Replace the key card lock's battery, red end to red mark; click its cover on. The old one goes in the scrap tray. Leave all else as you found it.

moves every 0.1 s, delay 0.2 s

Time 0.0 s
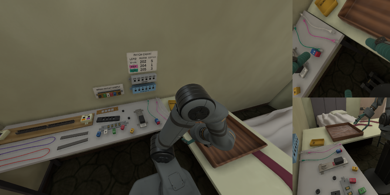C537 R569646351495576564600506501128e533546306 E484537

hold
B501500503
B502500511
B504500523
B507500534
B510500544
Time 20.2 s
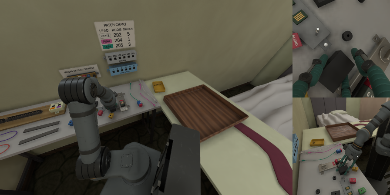C543 R424656392481587546467450580064e442552314 E431544

R500499500
R500495500
R500490500
R499484500
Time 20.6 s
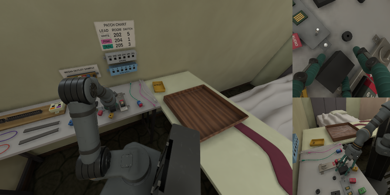C543 R424656392481586546468450580071e442552314 E431544

R500481500
R500479500
R502480501
R514486506
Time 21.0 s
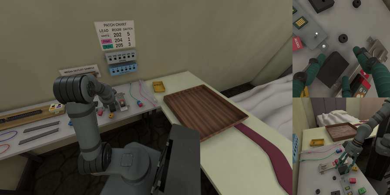C543 R424650392481586547468450580071e443548312 E431544

R529494512
R538498515
R539499516
R532499513500501501500
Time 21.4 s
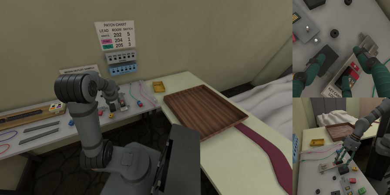C543 R433643395481586546467450580071e445547311 E431544

R523499509500501500483
R512505504
R504512501
R500516500
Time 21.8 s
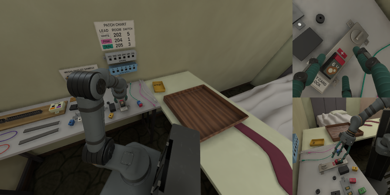C543 R445643400480586546468450580068e451547316 E431544

R499516500
R500511499
hold
hold
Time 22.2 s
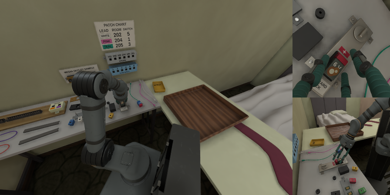C543 R445650400481587546468450580054e451549319 E431544

hold
R500500500500500500460
R500500500500500500460
R500500500500500500460
R500500500500500500460
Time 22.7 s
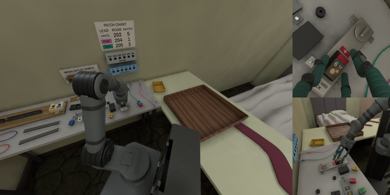C543 R445650400481586546468450580054e451550320 E431544

R500500501500500500460
R500500501500500500464
hold
hold
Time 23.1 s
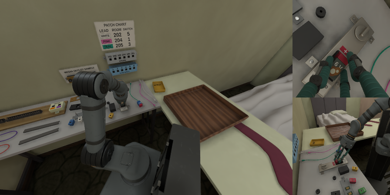C543 R445650400481586546468450580035e452550320 E431544

hold
hold
hold
hold
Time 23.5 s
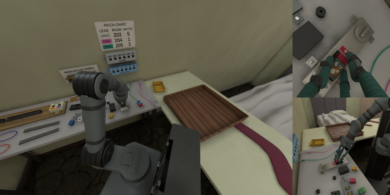C543 R445650400481586546468450580034e451550320 E431544

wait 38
R500499501
R500497501
hold
R500496501
hold
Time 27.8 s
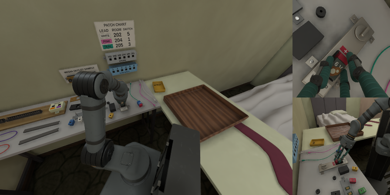C543 R445650400481587546468450581034e452549320 E431544

hold
hold
R500491501
R500486501
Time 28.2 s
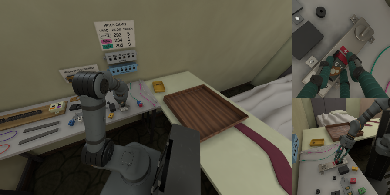C543 R445650400481587546468450581034e452549320 E431544

R500480500
R503479502
R515486513500501500500
R530493525500503500500
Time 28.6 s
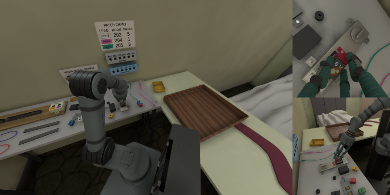C543 R445644400481586547468450580034e451548318 E431544

R540497533500504501500
R544497536501504501500
R544497536501504500500
R544499536502504500500
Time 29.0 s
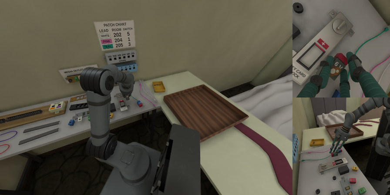C543 R458641411483587547472450582034e456548324 E431544

R544500536502505500500
R545499536502505500500
R544499535501505500500
R544500536501504500500
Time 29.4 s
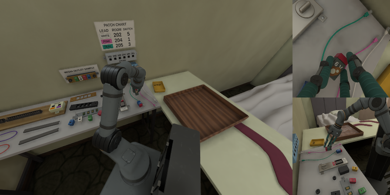C543 R475640425485586549476449583034e466553338 E431544

R543500536502504500500
R544499536502505500500
R544499536502505500500
R544499536502504500500
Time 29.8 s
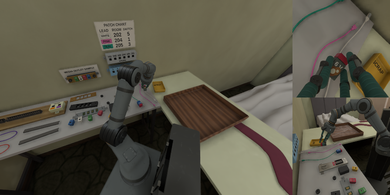C543 R497640442489586550482449584034e478560352 E431544

R544499536502504500500
R544499536502505500500
R542499536502504500500
R539499534502504500500
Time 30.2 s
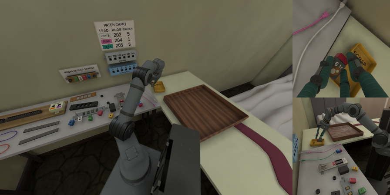C543 R516640457492585551488448585034e492568365 E431544

R532499526502503500500
R521499518502502500500
R509499510
hold
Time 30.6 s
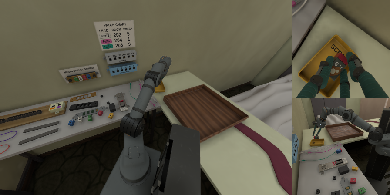C543 R531640469495585552492447585034e507580377 E431544

hold
hold
hold
hold
